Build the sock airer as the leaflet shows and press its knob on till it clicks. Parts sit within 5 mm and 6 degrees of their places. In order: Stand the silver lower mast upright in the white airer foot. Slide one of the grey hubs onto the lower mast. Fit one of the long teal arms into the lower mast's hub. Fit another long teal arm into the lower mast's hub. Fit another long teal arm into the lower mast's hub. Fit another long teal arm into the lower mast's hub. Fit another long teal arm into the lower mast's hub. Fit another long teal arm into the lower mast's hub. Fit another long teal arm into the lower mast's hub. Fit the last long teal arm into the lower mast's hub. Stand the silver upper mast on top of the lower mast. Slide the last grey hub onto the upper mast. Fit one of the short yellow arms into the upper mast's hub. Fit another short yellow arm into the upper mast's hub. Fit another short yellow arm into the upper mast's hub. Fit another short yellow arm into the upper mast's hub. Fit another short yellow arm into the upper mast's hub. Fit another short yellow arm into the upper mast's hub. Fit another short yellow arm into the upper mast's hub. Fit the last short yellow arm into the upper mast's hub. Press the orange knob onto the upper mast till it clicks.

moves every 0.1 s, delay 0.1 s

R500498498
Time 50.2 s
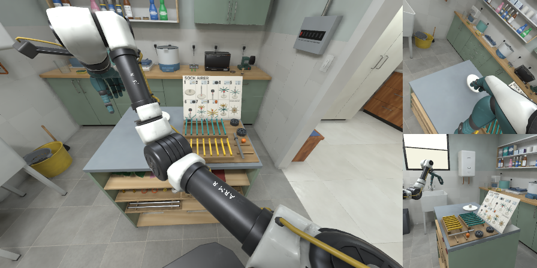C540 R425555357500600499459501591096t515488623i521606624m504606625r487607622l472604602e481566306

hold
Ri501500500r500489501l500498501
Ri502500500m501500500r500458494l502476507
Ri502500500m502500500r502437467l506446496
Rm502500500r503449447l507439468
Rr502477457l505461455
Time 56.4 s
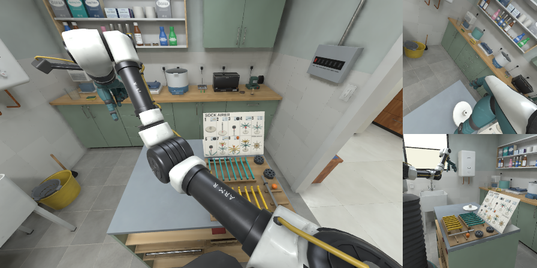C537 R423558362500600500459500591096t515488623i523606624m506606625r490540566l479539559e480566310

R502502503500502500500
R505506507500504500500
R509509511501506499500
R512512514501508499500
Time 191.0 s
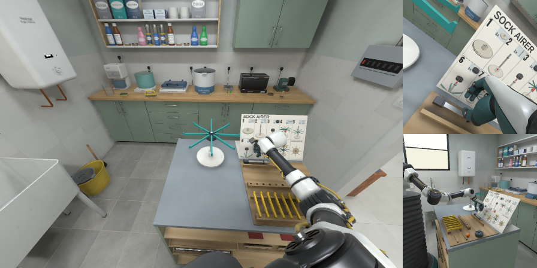C537 R588653398500600500509500600021t515529624i524565625m506565625r490540566l478540559e590606293

R500507497
R499503499
hold
hold
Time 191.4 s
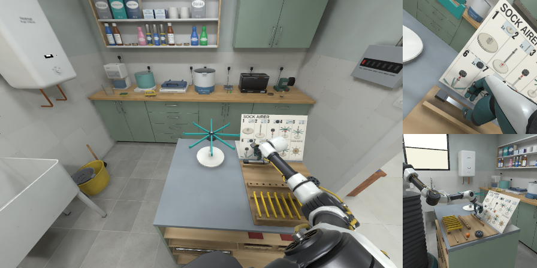C537 R589657397500600500507500600021t515529624i524565625m506565625r490540566l478540559e590607291

hold
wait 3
R498498499
hold
hold
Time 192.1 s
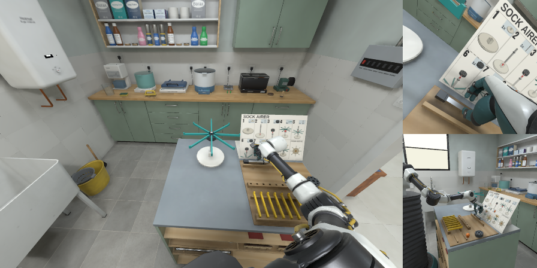C537 R589657397500600500507500600021t515529624i524565625m506565625r490540566l478540559e590607291

hold
R494496499499499500500
R488493498
R480490496500498500500
R473489493500497500500
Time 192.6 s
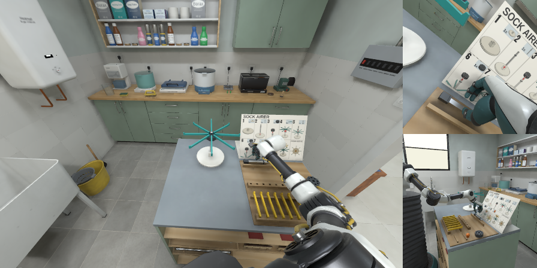C537 R584655396500600500505500600021t515529624i524565625m506565625r490540566l478540559e589608291

R465487490500496500500
R461486487500496500500
R463487487500496500500
R469488489500497500500
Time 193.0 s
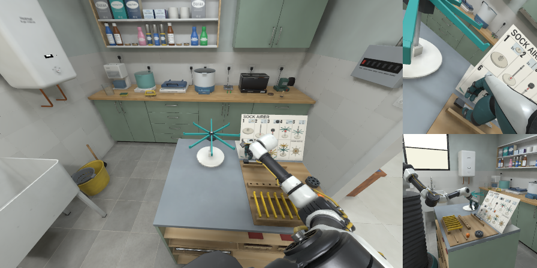C537 R569650392500600500499500600021t515529624i524565625m506565625r490540566l478540559e588611289

R475490490500498500500
R480492492500498501500
R487495494
R492496496
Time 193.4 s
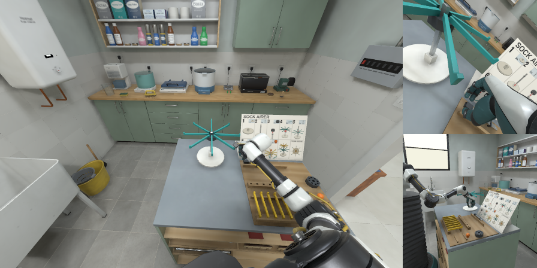C537 R561647389500600500497500600021t515529624i524565625m506565625r490540566l478540559e586613288

hold
hold
hold
B499498499
B497493497
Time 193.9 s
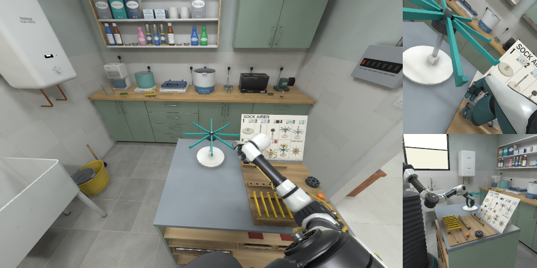C537 R560647389499600500497500600021t515529624i524565625m506565625r490540566l478540559e585613288

B494487495
B490480492
B487474490
B485469488
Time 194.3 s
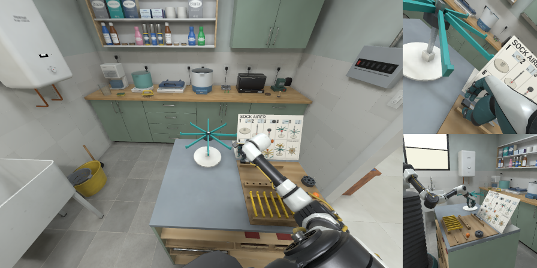C537 R561647389500600500497500600021t515529624i524565625m506565625r490540566l478540559e590613288

B484467487
B483466486
B483466486
B484468487
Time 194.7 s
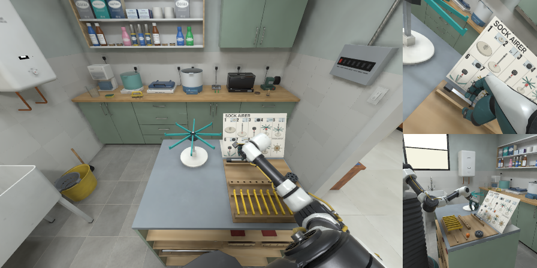C537 R560647389499600500497500600021t515529624i524565625m506565625r490540566l478540559e587613288

B485471489
B488476491
B491482493
B495489495
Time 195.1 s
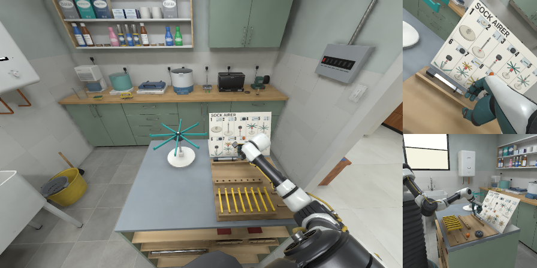C537 R559647389499600500497500600021t515529624i524565625m506565625r490540566l478540559e584613288

B498495498
hold
hold
hold
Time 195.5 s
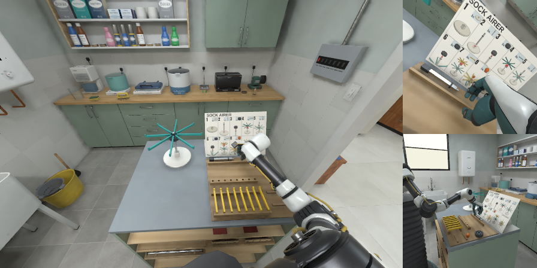C537 R559647388499600500497500600021t515529624i524565625m506565625r490540566l478540559e585614288

R501499500
hold
hold
hold
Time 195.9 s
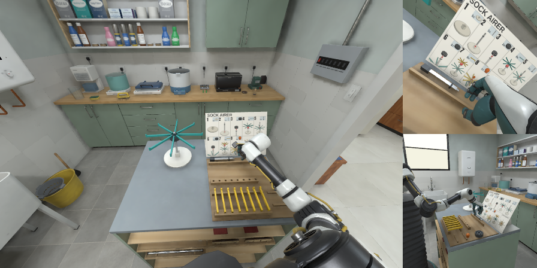C537 R560647389499600500497500600021t515529624i524565625m506565625r490540566l478540559e585613288

hold
R494500502500500501500
R488501506500500503500
R481503510500500505500
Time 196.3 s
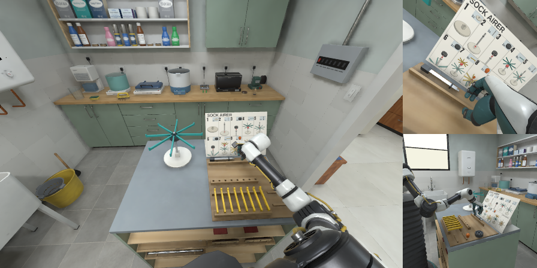C537 R559647389499600500497500600021t515529624i524565625m506565625r490540566l478540559e584614289

R475505513500500506500
R467507517500500507500
R462507520500500508500
R463507519500500508500
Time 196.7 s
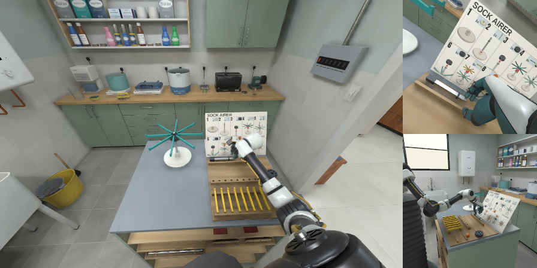C537 R549650395490599500497500600021t515529624i524565625m506565625r490540566l478540559e572619294

R469507516500500506500
R478508511500500504500
R486509506500500503500
R494508502
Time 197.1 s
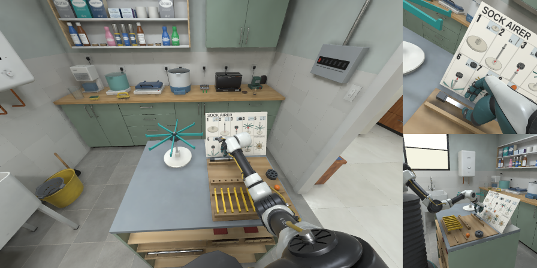C537 R536654402481598499496501600021t515529624i524565625m506565625r490540566l478540559e558621300

R498505499
hold
hold
hold
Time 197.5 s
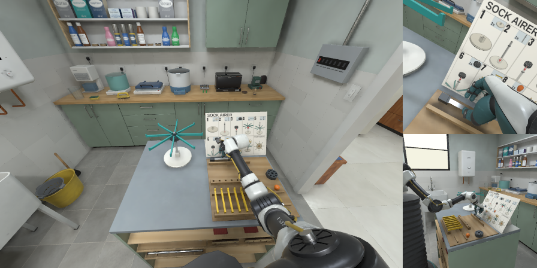C537 R534657403479598499496500600021t515529624i524565625m506565625r490540566l478540559e556621300

hold
R500499499
hold
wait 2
R500503499
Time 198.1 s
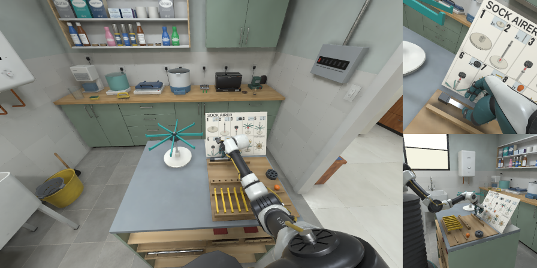C537 R534657403479598499496501600021t515529624i524565625m506565625r490540566l478540559e556621300

R500510499501501500500
R499517499
R499521499
R500517499
